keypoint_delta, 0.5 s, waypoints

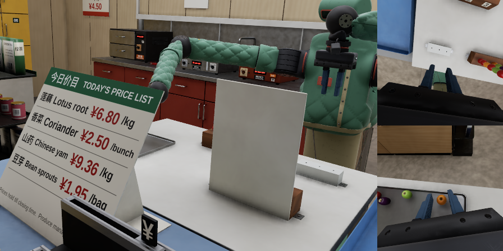R -248 427 1453, -67 71 23, 33 0 94, 37. L 447 187 1101, 0 100 0, -78 0 63, 28. Base. Camera 476, 1 28 96, 100 -5 0

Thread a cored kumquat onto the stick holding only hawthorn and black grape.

R500524498 L499500500502500500502500500 B500500501
